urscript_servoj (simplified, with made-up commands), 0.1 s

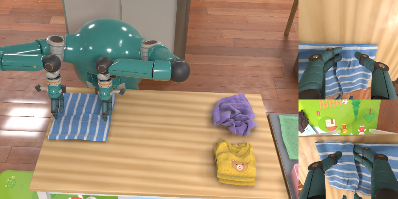R joints 133 78 -68 131 101 -94 -98, 445 -158 824, 21 0 -98, -98 -3 -21, 30, tips 0 -24 145, 12 23 146, -12 23 146. L joints 144 59 -78 124 -79 90 98, 440 54 823, 23 1 -97, 97 2 23, 31, tips 0 25 145, 12 -23 146, -12 -23 146. Torso joints 219. Base. Camera 1584 292 1993, -73 -3 -68, -6 100 2
right: servoj([2.3251, 1.3661, -1.1802, 2.2829, 1.7701, -1.6333, -1.7079])
right: rq_move(194)
right: set_thumb([0.000, -0.024, 0.145])
right: set_index([0.012, 0.023, 0.146])
right: set_middle([-0.012, 0.023, 0.146])
left: servoj([2.5190, 1.0224, -1.3606, 2.1596, -1.3857, 1.5721, 1.7162])
left: rq_move(193)
left: set_thumb([0.000, 0.025, 0.145])
left: set_index([0.012, -0.023, 0.146])
left: set_middle([-0.012, -0.023, 0.146])
set_torso([0.219])
set_base([0.000, 0.000, 0.0000])

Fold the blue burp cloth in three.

right: servoj([2.3331, 1.3418, -1.1773, 2.2003, 1.8405, -1.6728, -1.7573])
left: servoj([2.5106, 1.0242, -1.3423, 2.0870, -1.3110, 1.5910, 1.6465])
left: rq_move(194)
left: set_thumb([0.000, 0.024, 0.145])
left: set_middle([-0.012, -0.024, 0.146])
